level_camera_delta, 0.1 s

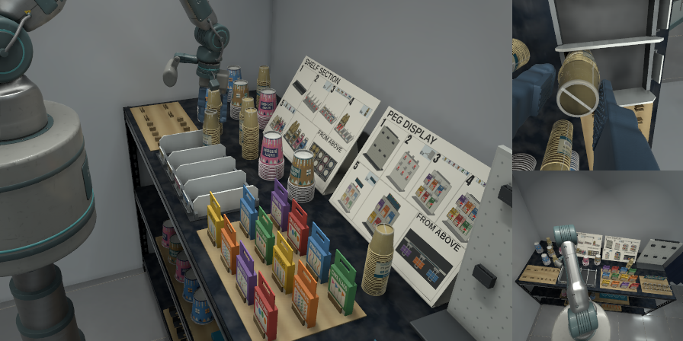R -144 605 1336, -12 99 -1, -99 -12 -3, 47. Base. Camera 746, 1 51 86, 100 -2 0

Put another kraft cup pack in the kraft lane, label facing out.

R501467502
